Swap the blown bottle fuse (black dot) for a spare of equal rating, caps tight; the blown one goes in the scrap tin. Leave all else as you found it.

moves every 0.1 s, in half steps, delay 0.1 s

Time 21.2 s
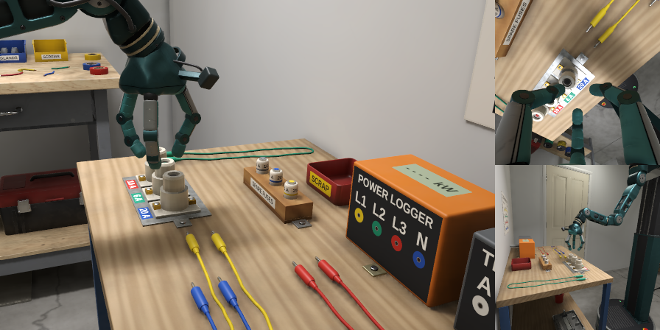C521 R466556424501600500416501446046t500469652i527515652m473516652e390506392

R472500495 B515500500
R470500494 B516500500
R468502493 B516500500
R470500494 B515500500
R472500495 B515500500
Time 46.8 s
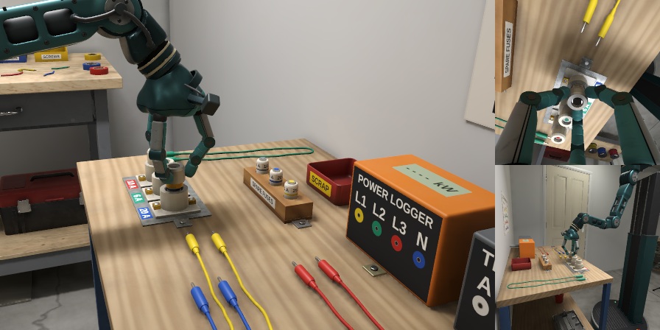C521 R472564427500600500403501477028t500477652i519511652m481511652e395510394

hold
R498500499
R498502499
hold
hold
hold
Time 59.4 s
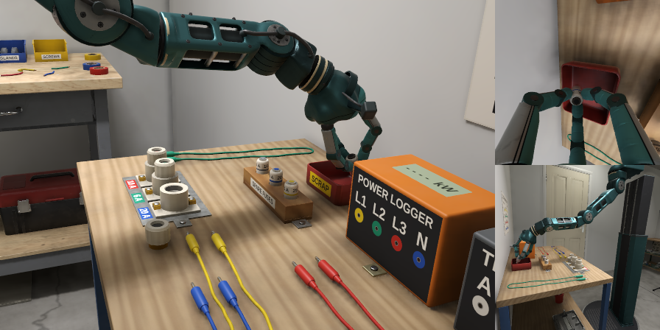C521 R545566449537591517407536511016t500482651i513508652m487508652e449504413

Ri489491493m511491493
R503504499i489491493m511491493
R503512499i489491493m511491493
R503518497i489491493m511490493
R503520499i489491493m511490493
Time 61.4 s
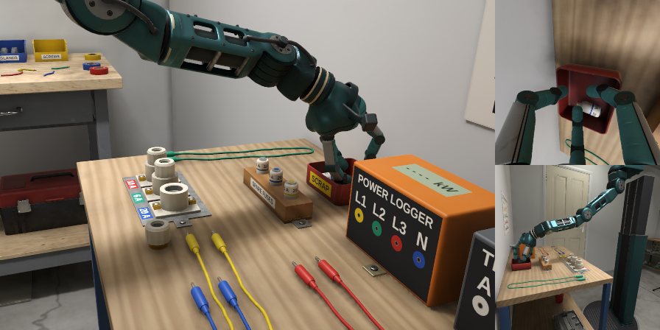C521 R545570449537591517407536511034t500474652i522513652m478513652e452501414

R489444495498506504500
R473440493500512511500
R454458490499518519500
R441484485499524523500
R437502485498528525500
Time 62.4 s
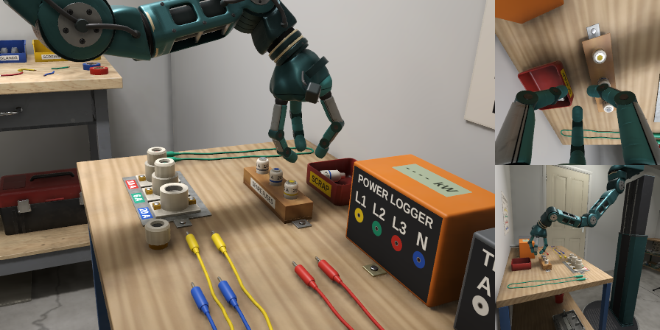C521 R522560442511599505410508543036t500473652i523513652m478513652e443509414

R451506487494524519500
R467504491495516513500
R483502495497508507500
hold
hold
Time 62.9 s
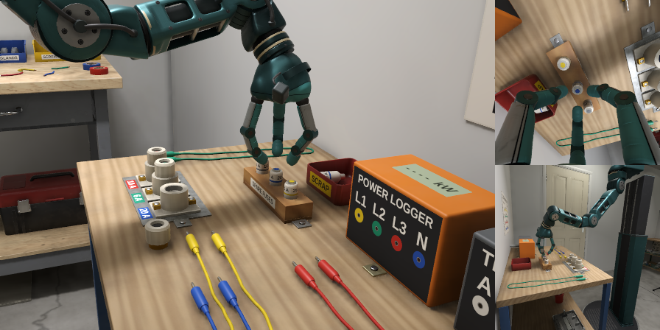C521 R512561440500600500417500556036t500473652i523513652m478513652e442510415

hold
hold
R500518500
R500534500
R501540498
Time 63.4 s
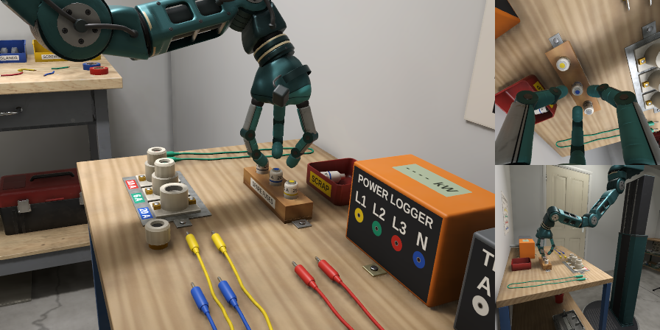C521 R512564440500600500417500556036t500473652i523513652m478513652e442510415

R500534500
R500520500
R500508500
hold
Rt500502500i498499500m502499500
Rt500504500i496498500m504497500
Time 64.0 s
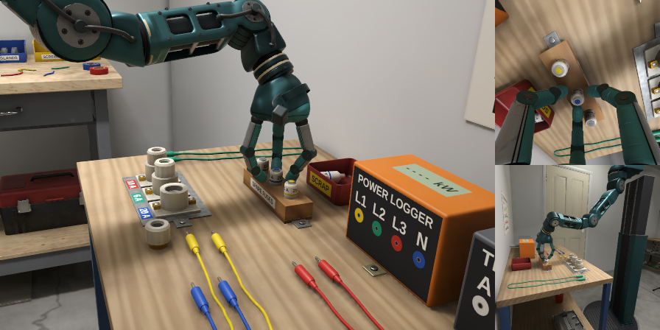C521 R512569440500600500417500556035t500473652i523513652m478513652e442510415

Rt500504500i496498500
Rt500504500i496497500m504497500
Rt500504500i496497500m505497500
Rt500504500i496497500
Rt500504500i495497500m505497500
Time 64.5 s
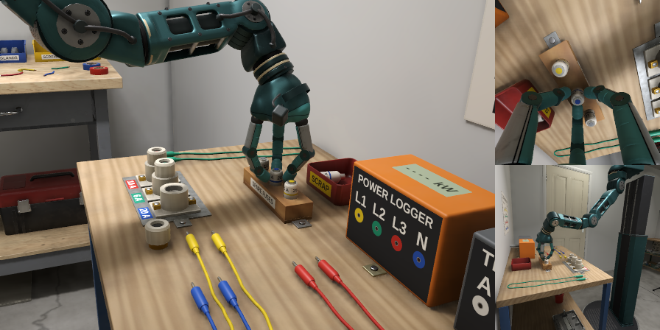C521 R512569440500600500417500556022t500480652i517510653m484509653e442510415

Rt500504500i495497500m505497500
Rt500501500i499499499m502499499
Rt500504498i494496496m506496496
Rt500508496i488493493m511493493
Rt500510495i486492492m514492492
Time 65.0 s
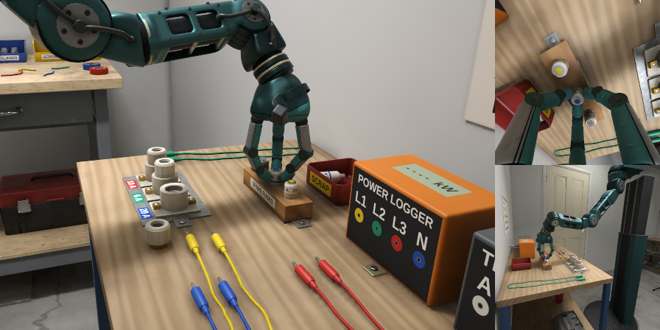C521 R512569440500600500417500556017t500482652i515509652m486508653e442510415

hold
hold
R498494499
R500482500e500484500
R500466500e500466500
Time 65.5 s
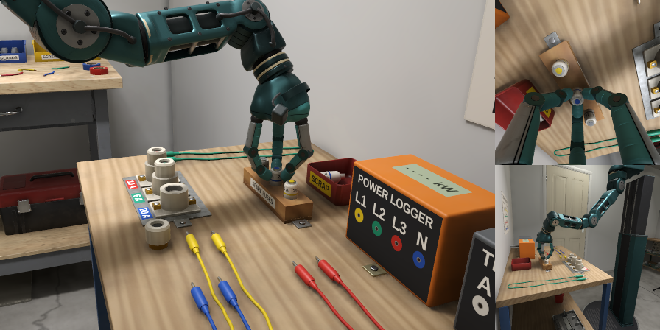C521 R512569440500600500417500556016t500483652i514508652m487508652e441510415

R500450500e502454501
R498444499e500454500
R498446499e500454500
R500454500e502454501
R500468500e502454501
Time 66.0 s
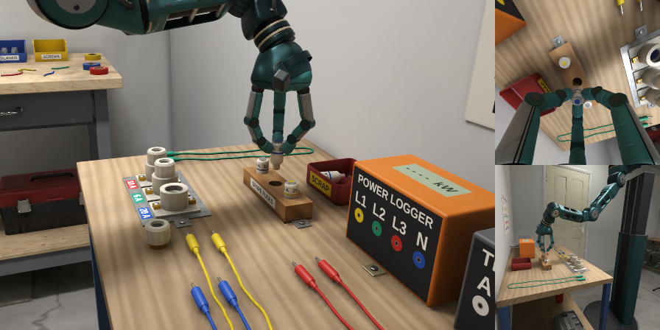C521 R512556440500600500417500556016t500483652i514508652m487508652e441500415

Re502470501
hold
hold
hold
hold
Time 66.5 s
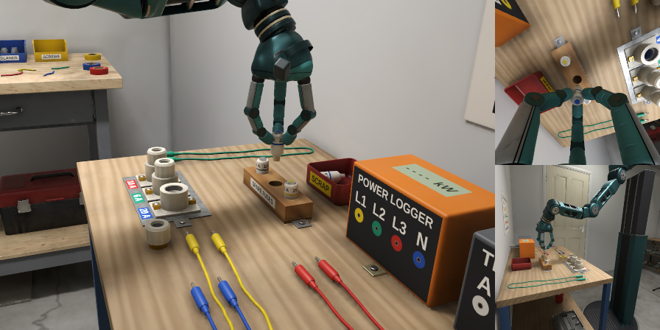C521 R512553440500600500417500556016t500483652i514508652m487508652e441494415

R500498500 B499500500
B491500500
B476500500
B460500500
B451500500
B451500500
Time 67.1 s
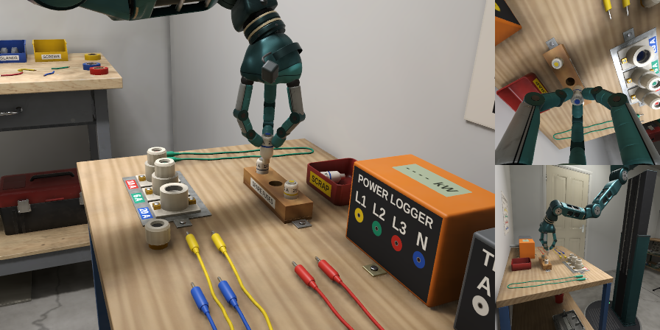C521 R505554439499600500417499556016t500483652i514508652m487508652e433494414

B461500500
B478500500
hold
hold
hold
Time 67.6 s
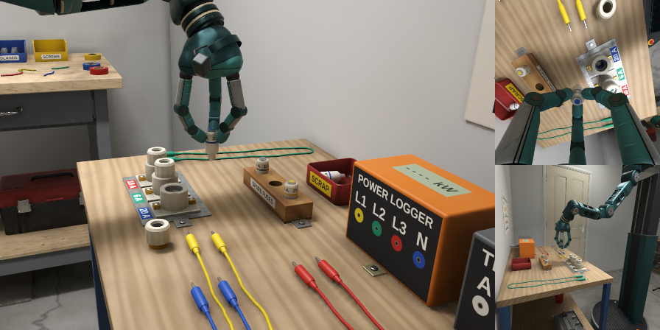C521 R486552435501600500417500556016t500483652i514508652m487508652e417494411

hold
hold
hold
hold
hold
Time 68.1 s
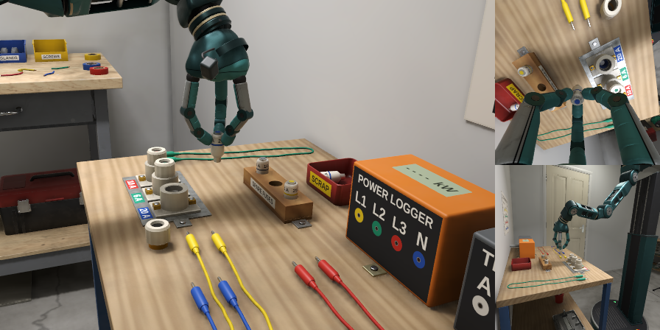C521 R488552436500600500417500556016t500483652i514508652m487508652e418494411

hold
hold
R480496492500504500500
R460494482500506500500
R437496470500512500500
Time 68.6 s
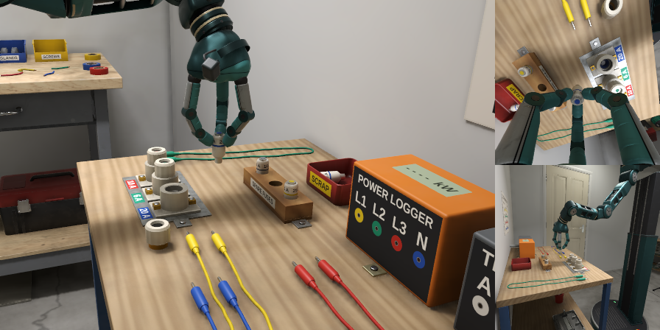C521 R487553435500600500418500557016t500483652i514508652m487508652e417495411

R426500463500514500500
R434522467500512500500
R455542477500508500500
R477548488
R493542497499502502500
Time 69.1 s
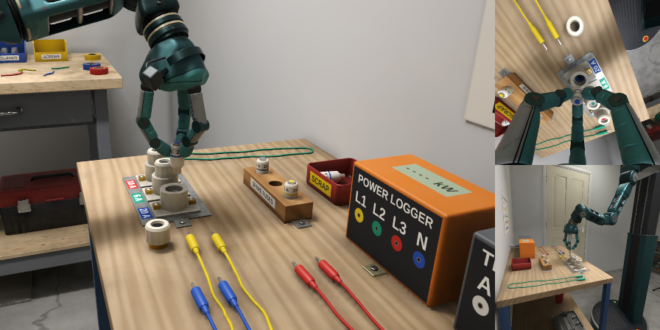C521 R472556428501600501424500565016t500483652i514508652m487508652e403505403

R501536503
R502534501
R500532500
R498528499t500507497i491494495m510494495
R498516499t500502499i497498499m503498499
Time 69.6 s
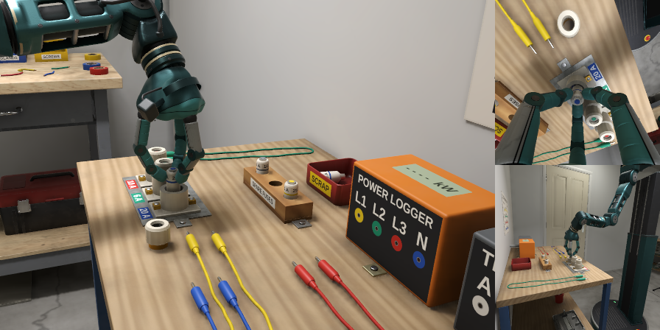C521 R471566428500600500424500565016t500483652i514508652m487508652e403505403

Rt500499500i501500500m499500500
R500502500t500499500i501501500m499501500
Rt500498500i501501500m499501500
Rt500498500i502501500m498501500
Rt500494500i505503500m494504500
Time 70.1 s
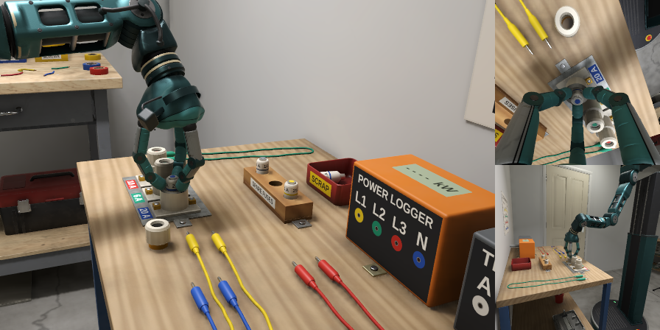C521 R471569428500600500424500565020t500481652i516509653m485509653e403505403

hold
hold
Ri502501500
hold
hold
R500484500
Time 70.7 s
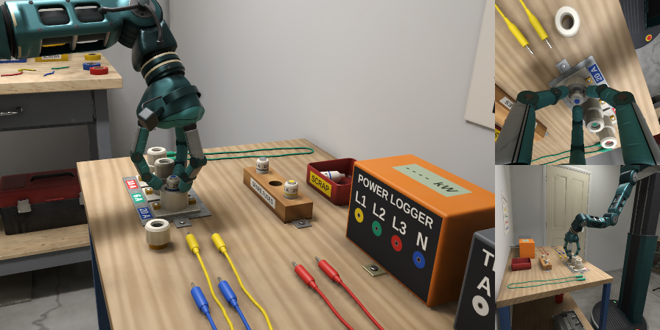C521 R471568428500600500424500565033t500475652i521512653m479512653e403505403

R499466497t500497501i503502500m497502500
R499450487500494500500t500493501i507504500m493504500
R498448473500484500500t500493500
R498466458500474500500
R497486445500468500500
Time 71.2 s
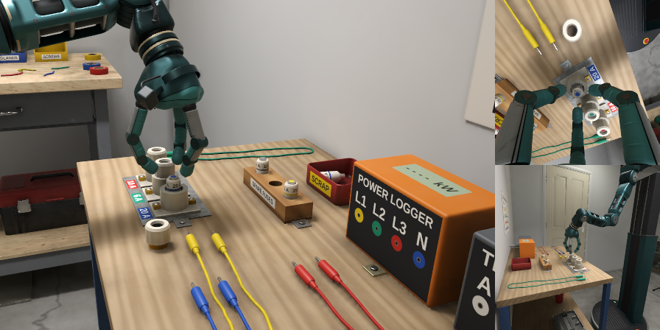C521 R471560425500600500421500561044t500469653i526515653m474515653e401507401

R494500439500464500500
R495502438500464500500
R496502440500464500500
R496504440498464499500
R497518445498468499500
